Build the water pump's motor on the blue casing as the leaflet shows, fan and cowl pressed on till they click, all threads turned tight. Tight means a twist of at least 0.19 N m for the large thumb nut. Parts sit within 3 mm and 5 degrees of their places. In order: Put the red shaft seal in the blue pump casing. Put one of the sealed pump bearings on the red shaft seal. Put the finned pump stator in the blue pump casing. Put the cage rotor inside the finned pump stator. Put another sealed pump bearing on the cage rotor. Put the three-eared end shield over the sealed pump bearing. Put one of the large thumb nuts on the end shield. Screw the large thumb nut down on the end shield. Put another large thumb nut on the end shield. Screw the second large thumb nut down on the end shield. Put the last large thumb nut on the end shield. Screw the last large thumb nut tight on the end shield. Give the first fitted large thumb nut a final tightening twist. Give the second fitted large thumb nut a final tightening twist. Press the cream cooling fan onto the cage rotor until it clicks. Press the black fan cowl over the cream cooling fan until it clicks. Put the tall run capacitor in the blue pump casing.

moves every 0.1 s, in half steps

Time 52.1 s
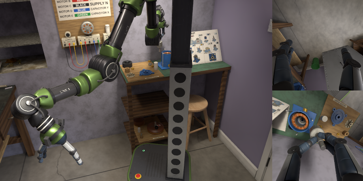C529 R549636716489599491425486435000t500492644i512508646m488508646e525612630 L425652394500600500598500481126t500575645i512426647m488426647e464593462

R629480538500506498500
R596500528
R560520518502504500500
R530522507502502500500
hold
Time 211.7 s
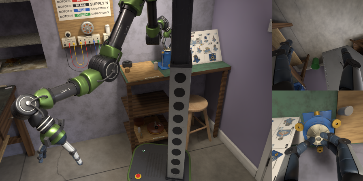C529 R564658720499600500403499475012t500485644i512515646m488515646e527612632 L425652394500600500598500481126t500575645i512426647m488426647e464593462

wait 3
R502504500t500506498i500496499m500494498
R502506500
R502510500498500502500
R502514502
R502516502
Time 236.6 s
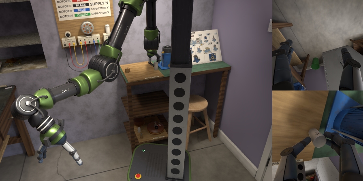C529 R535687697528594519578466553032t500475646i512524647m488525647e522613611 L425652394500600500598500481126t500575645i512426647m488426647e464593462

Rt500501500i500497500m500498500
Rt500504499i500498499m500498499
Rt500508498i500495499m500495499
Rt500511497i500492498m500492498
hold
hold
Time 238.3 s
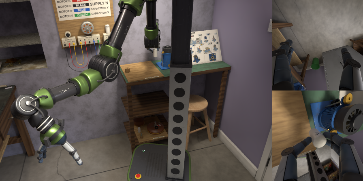C529 R535658708535593507593464512031t500476645i512523647m488525646e523613622 L425652394500600500598500481126t500575645i512426647m488426647e464593462

R522424557506550499500
R533426561506550499500
R547434569508548497500
R562442574508548497500
R582454583508548497500
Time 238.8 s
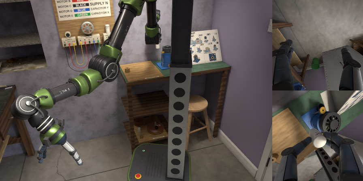C529 R541643720537593498590463478031t500476645i512523647m488525646e526611636 L425652394500600500598500481126t500575645i512426647m488426647e464593462

R597468586508548497500
R609490586505544495500
R610514582506542497500
R599546566502534500500
R581572546498526502500
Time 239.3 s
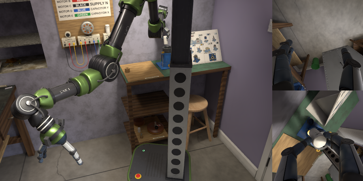C529 R562643737537592489578463450031t500476645i512523647m488525646e533605653 L425652394500600500598500481126t500575645i512426647m488426647e464593462

R559586526495518507500
R543592513493512507500
R529590503495510509500
R522584500495506507500
R518580499497506507500
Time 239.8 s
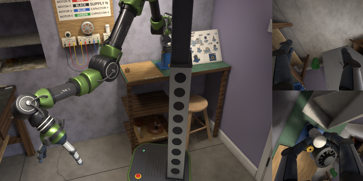C529 R570660740531593481574464443031t500476645i512523647m488525646e538601659 L425652394500600500598500481126t500575645i512426647m488426647e464593462

R514574500497504507500
R510568498
R508558499499502504500
R506538499
R504520499
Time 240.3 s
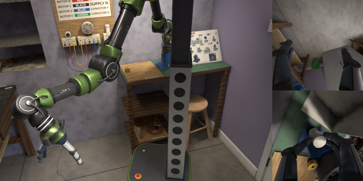C529 R572674740527594479574466442031t500476645i512523647m488525646e541599663 L425652394500600500598500481126t500575645i512426647m488426647e464593462

hold
hold
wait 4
R500498498
hold
hold
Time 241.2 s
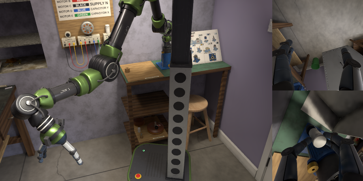C529 R572675740527594479574466442031t500476645i512523647m488525646e541599663 L425652394500600500598500481126t500575645i512426647m488426647e464593462

hold
R502500500
R502504502
R502508502500500502500
R503512504503500504500
R502514502
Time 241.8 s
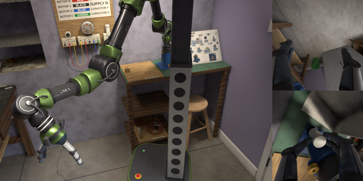C529 R572676740526594479574467442031t500476645i512523647m488525646e541598663 L425652394500600500598500481126t500575645i512426647m488426647e464593462

R502514502
R502512502502500502500
R502514502
R502514500
R502514500
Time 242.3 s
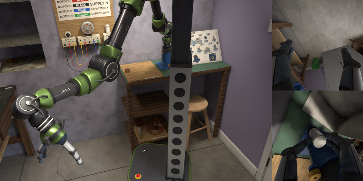C529 R572679741525595480575468442031t500476645i512523647m488525646e542598664 L425652394500600500598500481126t500575645i512426647m488426647e464593462

R502514500
R502514500
R502514500
R502514500
R502514500
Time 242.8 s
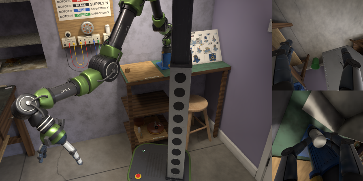C529 R573682741525595481575468442031t500476645i512523647m488525646e542597665 L425652394500600500598500481126t500575645i512426647m488426647e464593462

R502514500
R500514500
R500514500
R500514500
R502514500
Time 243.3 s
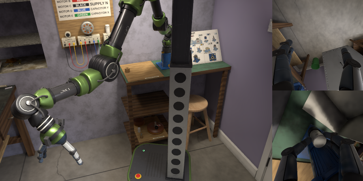C529 R572685741525595481575468442031t500476645i512523647m488525646e543596666 L425652394500600500598500481126t500575645i512426647m488426647e464593462

R502510500
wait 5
R502502500
hold
hold
Rt500507498i500494498m500494499
Rt500503499i500497499m500497499
Rt500499500i500501500m500501500
Rt500498500i500502500m500502500
Rt500497500i500503500m500503500
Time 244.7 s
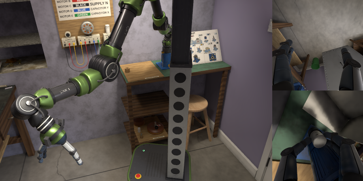C529 R572686741525595481575468442033t500475645i512524647m488526646e543596667 L425652394500600500598500481126t500575645i512426647m488426647e464593462

R502502500
Ri500502500m500502500
Rt500499500i500502500m500499500
Rt500499500m500499500
R502486500
R502468500
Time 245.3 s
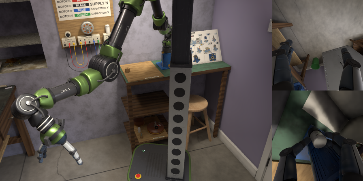C529 R573686741525595481575468442038t500472645i512527647m488527646e543596667 L425652394500600500598500481126t500575645i512426647m488426647e464593462

R500450500
R500436500
R496426501502500498500
R492418501503500495500
R488412502505500495500
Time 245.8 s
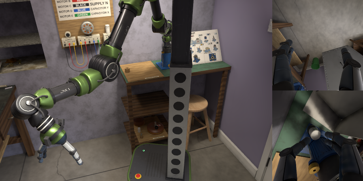C529 R572673741526595482575468441038t500472645i512528647m488527646e541599662 L425652394500600500598500481126t500575645i512426647m488426647e464593462

R486408500507500493500
R488404500507500493500
R489400498507500495500
R487400486500500500500
R481406475493500507500
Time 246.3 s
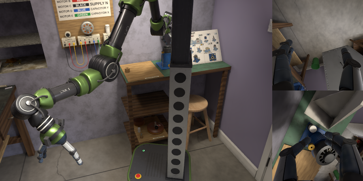C529 R569654741530595487574468440038t500472645i512528647m488527646e537603657 L425652394500600500598500481126t500575645i512426647m488426647e464593462

R455422465490500510500
R424440463489498508500
R399456457
R385464449494498503500
R386470439496496503500
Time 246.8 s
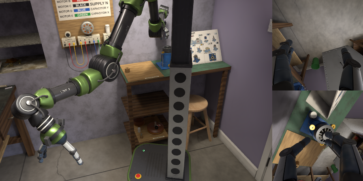C529 R554641733526595482576469442038t500472645i512528647m488527646e532605652 L425652394500600500598500481126t500575645i512426647m488426647e464593462

R388474430
R393478424498494502500
R396480417498494502500
R397482415498494502500
R401484414498494502500
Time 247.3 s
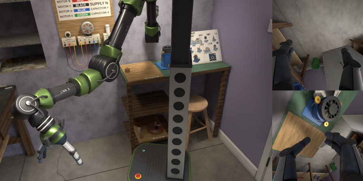C529 R531636717526595482578469446038t500472645i512528647m488527646e525611638 L425652394500600500598500481126t500575645i512426647m488426647e464593462

R416486426498494502500
R434490439
R458494461
hold
hold
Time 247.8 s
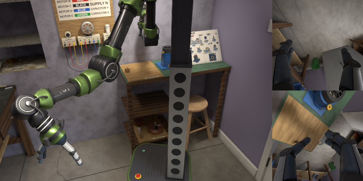C529 R518634706526595483580469448038t500472645i512528647m488527646e522613629 L425652394500600500598500481126t500575645i512426647m488426647e464593462

R500500500500500500500
hold
hold
hold
hold
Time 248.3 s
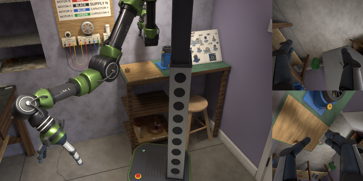C529 R517634706526595483580469448038t500472645i512528647m488527646e522613629 L425652394500600500598500481126t500575645i512426647m488426647e464593462

hold
hold
hold
hold
hold
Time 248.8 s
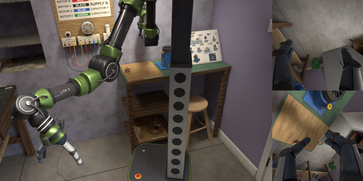C529 R517634706526595483580469448038t500472645i512528647m488527646e522613629 L425652394500600500598500481126t500575645i512426647m488426647e464593462

done
